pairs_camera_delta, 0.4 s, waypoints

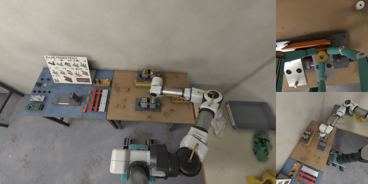R 141 65 1173, 0 45 89, 76 58 -30, 27, tips 0 -19 199, 18 10 199, -18 10 200. Base. Camera 1172, 0 -45 -89

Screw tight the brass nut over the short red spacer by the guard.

position x=+0 y=+0 z=-1 rotation rx=+0.1 ry=+2.5 rz=+5.2 grip=-19 thumb thumb_x=+0 thumb_y=+7 thumb_z=-2 index index_x=-10 index_y=-5 index_z=-2 middle middle_x=+11 middle_y=-6 middle_z=-3 | base forward=+0 left=+0 turn_left=+0.0
